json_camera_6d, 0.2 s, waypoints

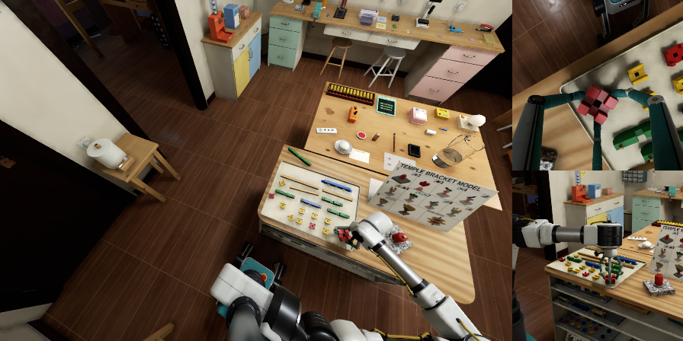R 475 349 922, 1 48 88, -17 -86 48, 59, tips 0 -34 199, 32 18 199, -32 18 199. Base. Camera 1005, -1 -48 -88
{"arm": {"position": [0.475, 0.349, 0.922], "rotation": [-0.985, 0.156, -0.077, -0.174, -0.861, 0.478], "gripper": 0.059, "thumb": [0.000, -0.034, 0.199], "index": [0.032, 0.018, 0.199], "middle": [-0.032, 0.018, 0.199]}, "base": [0.000, 0.000, 0.000]}

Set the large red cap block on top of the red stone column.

{"arm": {"position": [0.475, 0.348, 0.921], "rotation": [-0.985, 0.156, -0.077, -0.174, -0.861, 0.478], "gripper": 0.044, "thumb": [0.000, -0.032, 0.199], "index": [0.024, 0.015, 0.198], "middle": [-0.024, 0.015, 0.198]}, "base": [0.000, 0.000, 0.000]}
